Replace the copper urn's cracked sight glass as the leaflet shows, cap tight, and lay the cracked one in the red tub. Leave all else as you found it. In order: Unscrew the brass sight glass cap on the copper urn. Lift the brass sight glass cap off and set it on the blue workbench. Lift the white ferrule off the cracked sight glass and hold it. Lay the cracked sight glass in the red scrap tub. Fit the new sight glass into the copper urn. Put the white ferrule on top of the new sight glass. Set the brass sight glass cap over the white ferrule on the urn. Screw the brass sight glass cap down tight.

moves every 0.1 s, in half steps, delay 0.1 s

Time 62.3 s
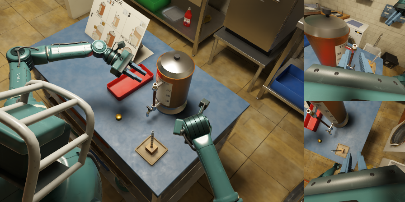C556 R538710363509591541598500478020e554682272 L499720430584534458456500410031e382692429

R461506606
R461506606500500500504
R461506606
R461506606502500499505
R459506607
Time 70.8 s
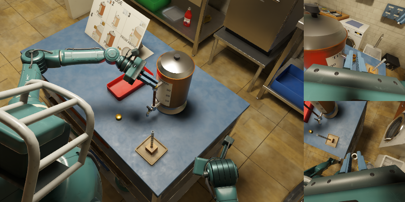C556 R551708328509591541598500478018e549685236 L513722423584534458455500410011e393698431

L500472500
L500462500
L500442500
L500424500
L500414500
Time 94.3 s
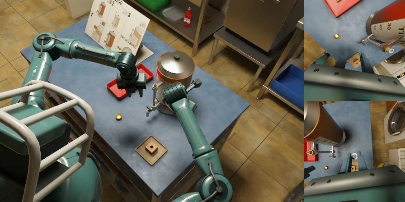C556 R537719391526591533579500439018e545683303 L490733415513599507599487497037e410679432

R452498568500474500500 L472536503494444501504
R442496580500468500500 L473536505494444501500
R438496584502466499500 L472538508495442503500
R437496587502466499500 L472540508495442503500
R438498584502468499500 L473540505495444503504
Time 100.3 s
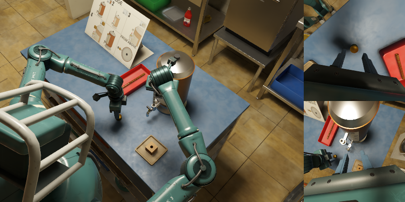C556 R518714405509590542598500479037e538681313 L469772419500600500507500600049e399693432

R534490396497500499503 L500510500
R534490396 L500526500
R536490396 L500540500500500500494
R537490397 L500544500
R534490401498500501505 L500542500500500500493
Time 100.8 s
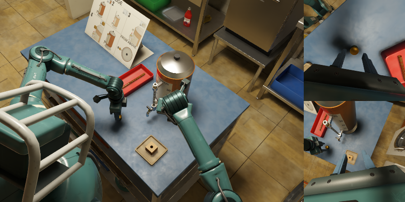C556 R527711379510590542598500478045e551682290 L469777419500600500507500600047e400695432

R531490405 L500536500
R526492421 L501524502500500500495
R520494444 L500512500
R511498469
R504500487
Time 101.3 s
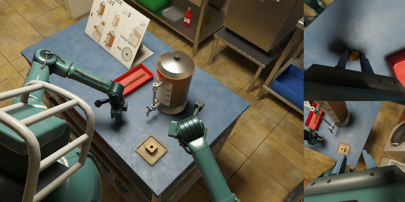C556 R535708357509590542598500478050e554684268 L469784419500600500507500600035e402698432

hold
hold
L500500500500500500487
hold
hold
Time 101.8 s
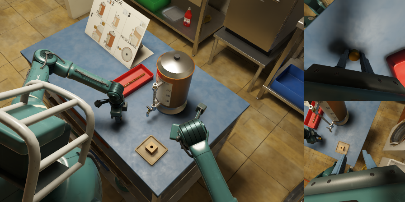C556 R535708355509591541598500478050e555684266 L469784419500600500507500600030e402698432

hold
L500488500
L500468500
L503440501502500499490
L508414498
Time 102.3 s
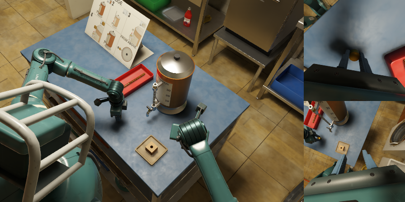C556 R535708355509591541598500478050e555684267 L469780419500600500507500600029e401697432

L512398501500500500500e490460503
L513390500e495456503
L514388502e499460503
L516386501e504460500
L515386499e509462500
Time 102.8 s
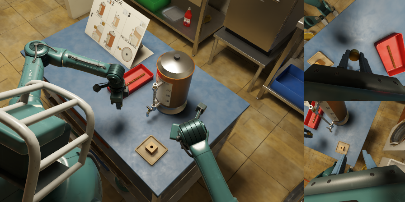C556 R535708355509591541598500478050e555684267 L472753420500600501507499600029e398688432

L515388499498500501500e511462499
L516386501e512458498
L519388501
L533394503
L555406505
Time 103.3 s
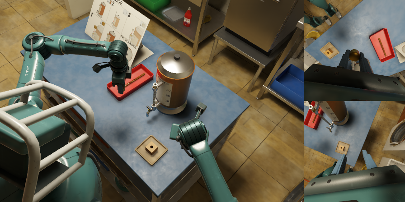C556 R535708355509591541598500478050e555684266 L477724420500600500507500600029e402678432

L576430507
L596458511
L605482511e599480478
L608498511e600484470
L593504510
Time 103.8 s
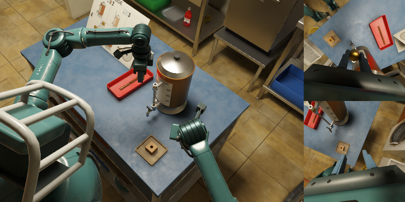C556 R535708355509591541598500478050e555684267 L499711422499600500507500600029e423670429

L567504508
L539504506
L518502504
R498500501
hold
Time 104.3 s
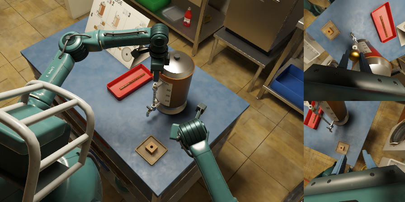C556 R535708355509591541598500478050e555684267 L512711423499600500507500600029e438669423

hold
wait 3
L498512501
L498526501
L498536501
L498536501
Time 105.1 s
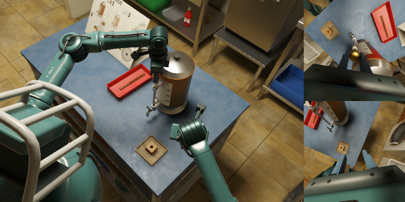C556 R535708355509591541598500478050e555684267 L512715423500600500507500600029e437670424

L498532501
L500528500
L502516499
hold
hold
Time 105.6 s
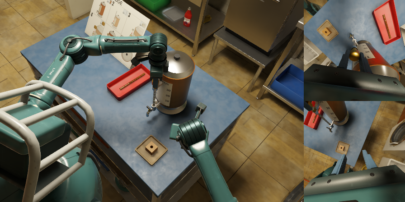C556 R535708355509591541598500478050e555684267 L512722424500600500507500600029e437674425

L500500500
L500504500
L500508500
L500510500
L500510500
L500510500
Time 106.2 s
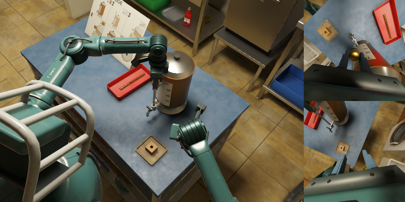C556 R535708355509591541598500478050e555684267 L512723423500600500507500600029e437675425

L500512500
L500512500
L500510500
L500506500
hold
L500500500
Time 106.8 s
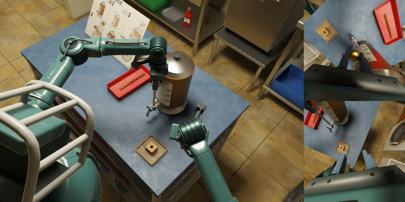C556 R535708355509591541598500478050e555684267 L512725424500600500507500600029e437676425

hold
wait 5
L500502500500508500500
L500502500500546500500
L500502500498586501500
L500502500498608501500
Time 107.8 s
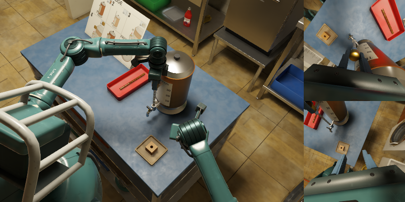C556 R535708355509591541598500478050e555684267 L512725424500600500528500596029e436677425

L500502500498614501500e500502500
L500502500498614501500
L500502500498614501500
L500502500499614503500e502502499
L500502500499614503500
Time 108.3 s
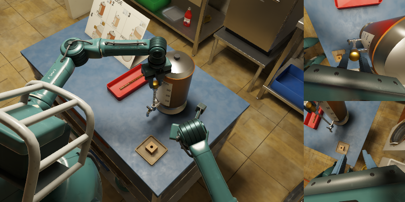C556 R535708355509591541598500478050e555684267 L512725424500600500596500527029e436678426

L500502500499614503500
L500502500499614503500e502502499
L500502500499614503500
L500502500499614503500
L500502500499614503500
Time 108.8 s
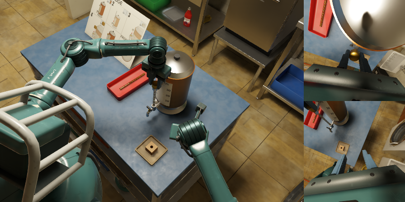C556 R535708355509591541598500478050e555684267 L512725424500600500573500432029e436679426

L500502500501606502500e502498499
L500502500500570500500
hold
hold
hold
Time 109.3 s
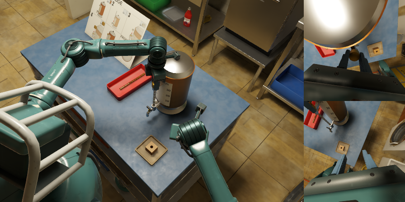C556 R535708355509591541598500478050e555684267 L512726424500600500520500402029e437679426

L500502500500500500510
L500502500500500500508
hold
hold
L500500500500476500500
L500500500500432500500
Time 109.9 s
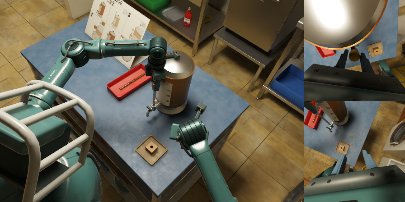C556 R535708355509591541598500478050e555684267 L512726424500600500520500402037e437679426

L500500500502400499500
L500500500502388499500e500494500
L500498500500386500500
L500498500500386500500
L500500500500386500500e497494499
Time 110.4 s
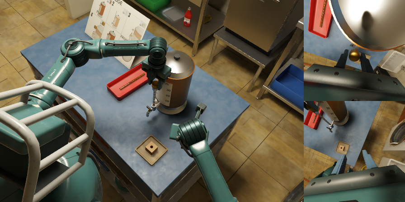C556 R535708355509591541598500478050e555684267 L512726424500600500585500447037e437679426

L500500500502386499500
L500498500502386499500
L500500500500386500500
L500502500500388500500e502496499
L500500500500388500500
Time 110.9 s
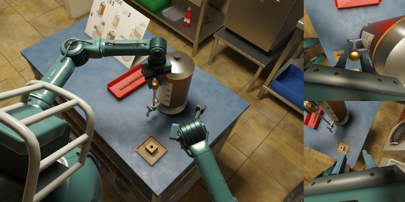C556 R535708355509591541598500478050e555684267 L512726424500600500589500545037e437678426

L500498500502386499500
L500500500502386499500e497492499
L500500500500386500500
L500498500500388500500
L500500500500388500500e502498499
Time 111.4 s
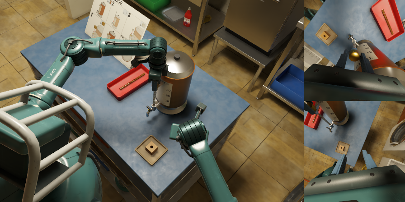C556 R535708355509591541598500478050e555684267 L511726424500600501509500600037e437676425

L500502500502388499500
L500500500501386497500e500492500
L500500500501386497500
L500498500500388500500
L500500500500386500500e504492498
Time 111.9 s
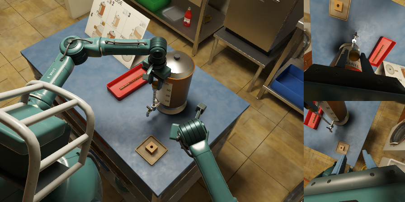C556 R535708355509591541598500478050e555684267 L511726424500600500420500560037e436675425

L500500500500386500500
L500498500502386499500
L500500500502388499500e497494499
L500500500501388497500
L500500500501386497500
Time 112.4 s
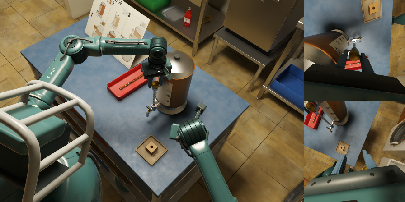C556 R535708355509591541598500478050e555684267 L511726424499600500407499464037e436674425

L500500500500386500500e499490498
L500500500500410500500
L502498499500454500500
L500500500
hold
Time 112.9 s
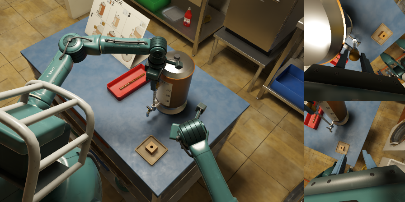C556 R535708355509591541598500478050e555684267 L512726424500600500462500408037e436672425

L500500500500500500485
hold
hold
hold
L500500500500524500500
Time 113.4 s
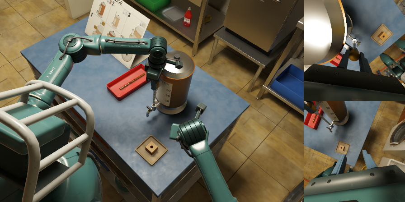C556 R535708355509591541598500478050e555684267 L512725424500600500462500407029e436672425

L500500500500568500500
L500502500500600500490
L500502500500612500500e498504501
L500502500498612501500
L500502500498614501500
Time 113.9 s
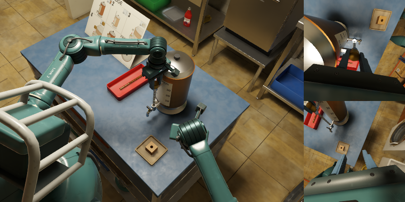C556 R535708355509591541598500478050e555684267 L512725423500600500416500446029e436674425

L500502500498614501500
L500502500499614503500e502502499
L500502500499612503500
L500502500499614503500
L500502500499614503500
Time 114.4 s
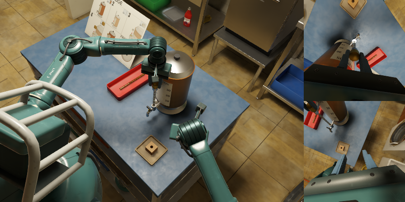C556 R535708355509591541598500478050e555684267 L512726423500600500410500543029e436675425

L500502500501614502500e502502499
L501502502501614502500
L500502500501614502500
L500502500501614502500e500502500
L500502500501614502500
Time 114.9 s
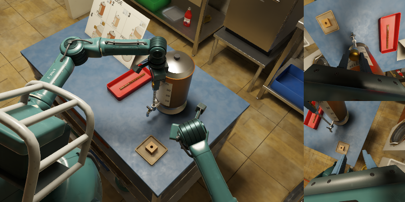C556 R535708355509591541598500478050e555684267 L511726424500600500489500599029e436677425

L500502500501612502500
L500502500501614502500
L500502500498614501500e500502500
L500502500498614501500
L500502500499612503500
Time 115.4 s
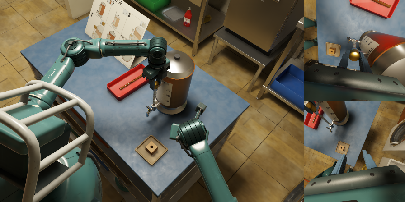C556 R535708355509591541598500478050e555684267 L512726424500600500579500561029e436678426

L500502500499612503500e502502499
L500502500499614503500
L500502500499614503500
L500502500499612503500e502504499
L500502500499614503500
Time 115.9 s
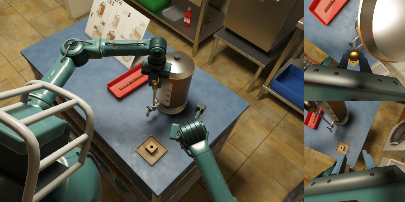C556 R535708355509591541598500478050e555684267 L512726424500600500594500466029e436679426

L500502500499614503500
L500502500501614502500e502500499
L500502500501588502500
L500502500501548502500
hold
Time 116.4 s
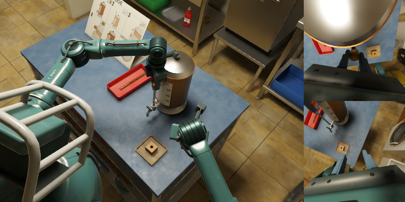C556 R535708355509591541598500478050e555684267 L512726424500600500526500403029e437679426

hold
hold
L500502500500498500510
L500502500500498500508
hold
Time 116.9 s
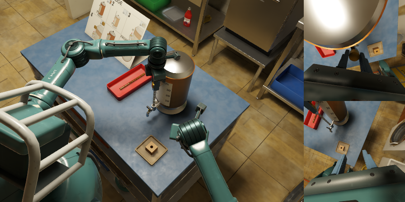C556 R535708355509591541598500478050e555684267 L512726424500600500520500402036e437680426

hold
L500498500500476500500
L500498500502432499500
L500500500502400499500e500494500
L500500500500388500500
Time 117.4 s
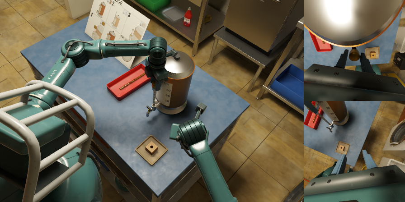C556 R535708355509591541598500478050e555684267 L512726424500600500549500413037e437680426

L500500500500386500500
L500500500500386500500e497494499
L500500500502386499500
L500498500502386499500
L500500500500388500500
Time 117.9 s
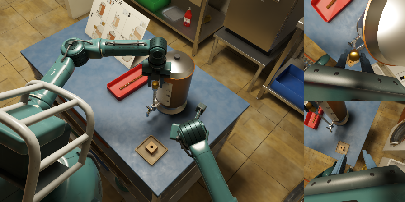C556 R535708355509591541598500478050e555684267 L512726424500600501600500496037e437678426

L500500500500388500500e497494499
L500502500500388500500
L500500500500386500500
L500500500500386500500e497494499
L500500500502388499500
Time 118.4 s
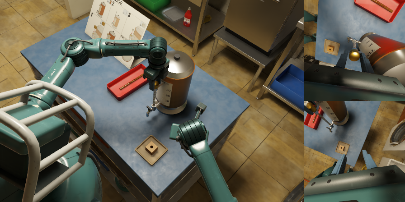C556 R535708355509591541598500478050e555684267 L512726424500600500556500583037e437678425

L500498500502386499500
L500500500500386500500
L500500500500386500500e497496499
L500500500500388500500
L500500500502388499500e497490499
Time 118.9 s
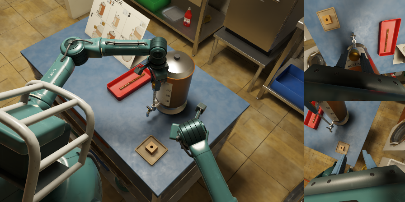C556 R535708355509591541598500478050e555684267 L512726424499600500459500591037e437677425

L500500500502386499500
L500500500502386499500
L500500500499388498500e500494500
L500500500499388498500
L500498500502386499500
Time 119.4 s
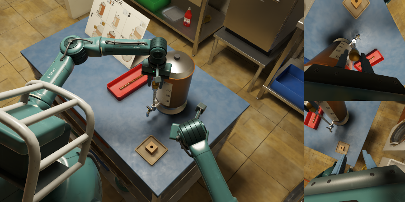C556 R535708355509591541598500478050e555684267 L512726424500600500401500514037e436675425

L500500500500386500500e499492498
L500500500500386500500
L500500500502386499500
L500500500502386499500
L500500500502410499500e499490498
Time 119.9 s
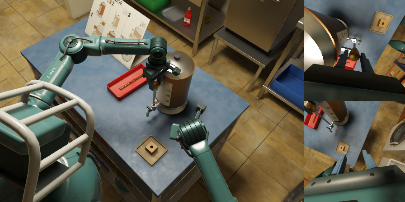C556 R535708355509591541598500478050e555684267 L512726423499600500436500423037e436674425

L500500500500454500500
hold
L500500500
L501500502500500500485
hold
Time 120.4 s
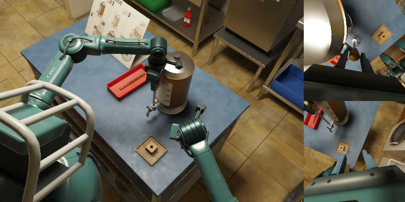C556 R535708355509591541598500478050e555684267 L512726424499600500463500407037e436672425

L500500500
hold
L500500500500524500500
L500500500500568500500
L500500500500602500490
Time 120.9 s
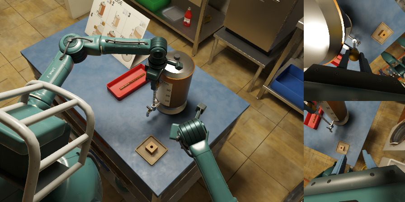C556 R535708355509591541598500478050e555684267 L512726423499600500452500412029e436673425

L500500500498612501500
L500500500498614501500e500502500
L500500500498614501500
L500500500498614501500
L500500500498612501500
